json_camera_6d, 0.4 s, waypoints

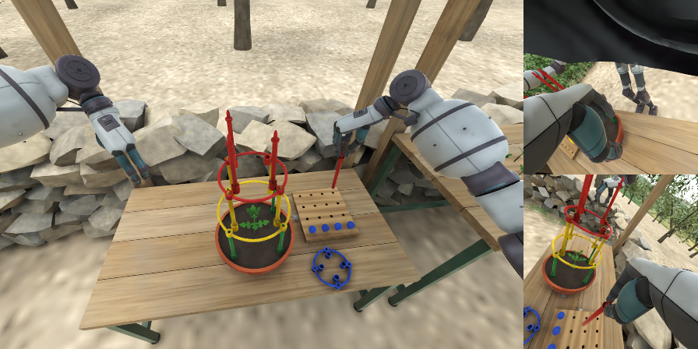R 278 -78 729, 0 70 72, -97 -18 17, 0, tips 21 46 153, 24 70 155, 9 56 79. L -368 -11 605, 1 71 70, -77 -44 46, 56, tips 22 -19 153, 33 -96 154, 9 -96 154. Head 3 46. Camera 909, 0 -70 -72
{"right": {"position": [0.278, -0.078, 0.729], "rotation": [-0.247, 0.694, -0.676, -0.969, -0.176, 0.174], "gripper": 0.000, "thumb": [0.021, 0.046, 0.153], "index": [0.024, 0.070, 0.155], "middle": [0.009, 0.056, 0.079]}, "left": {"position": [-0.368, -0.011, 0.605], "rotation": [-0.636, 0.548, -0.544, -0.772, -0.442, 0.457], "gripper": 0.056, "thumb": [0.022, -0.019, 0.153], "index": [0.033, -0.096, 0.154], "middle": [0.009, -0.096, 0.154]}, "head": [0.051, 0.800]}

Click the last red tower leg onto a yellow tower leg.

{"right": {"position": [0.223, -0.136, 0.658], "rotation": [-0.246, 0.691, -0.680, -0.969, -0.177, 0.171], "gripper": 0.000, "thumb": [0.022, 0.049, 0.152], "index": [0.024, 0.067, 0.154], "middle": [0.009, 0.055, 0.082]}, "left": {"position": [-0.368, -0.011, 0.605], "rotation": [-0.636, 0.549, -0.543, -0.772, -0.442, 0.457], "gripper": 0.056, "thumb": [0.022, -0.020, 0.153], "index": [0.033, -0.096, 0.155], "middle": [0.009, -0.096, 0.154]}, "head": [0.051, 0.801]}
